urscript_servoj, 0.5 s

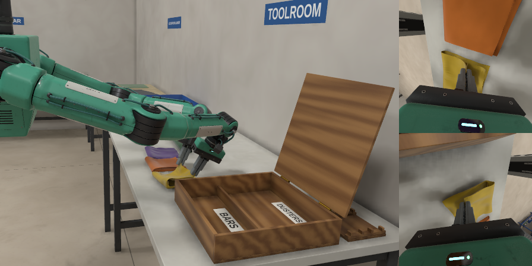R joints 71 12 -78 47 95 -99 -54, 672 -91 903, -45 17 -88, -89 -1 45, 3. L joints 66 7 -68 51 86 -102 -46, 649 26 901, -45 -18 -88, 89 0 -46, 3. Torso joints 705. Base. Camera 273 -1346 1378, 30 92 -24, 95 -30 4
servoj([1.2420, 0.2153, -1.3630, 0.8233, 1.6532, -1.7339, -0.9395]) # right
rq_move(249) # right
servoj([1.1521, 0.1298, -1.1890, 0.8820, 1.4957, -1.7722, -0.8070]) # left
rq_move(248) # left
set_torso([0.705])
set_base([0.000, 0.000, 0.0000])

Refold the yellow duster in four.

servoj([1.2414, 0.2010, -1.3641, 0.7901, 1.6505, -1.7361, -0.9576]) # right
rq_move(244) # right
servoj([1.1569, 0.1126, -1.1909, 0.8410, 1.4951, -1.7761, -0.8270]) # left
rq_move(244) # left
